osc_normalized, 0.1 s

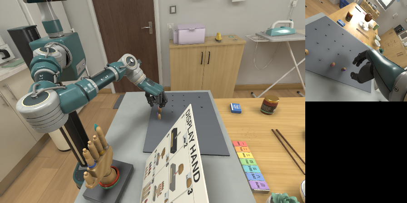R 507 -252 106, 0 -1 -100, 97 -25 0, 26, tips 14 26 124, 24 67 125, 6 67 125, -10 40 66, -22 39 60. Base. Camera 498 -838 513, -1 83 -55, 100 -5 -9

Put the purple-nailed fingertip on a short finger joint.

[0.012, 0.010, -0.079, 0.000, 0.000, 0.000, 0.45, 0.000, 0.000, 0.000, 0.000, 0.000, 0.000, 0.000, 0.000, 0.000, 0.000, 0.000, 0.000, 0.000, 0.000, 0.000, 0.000, 0.000, 0.000]
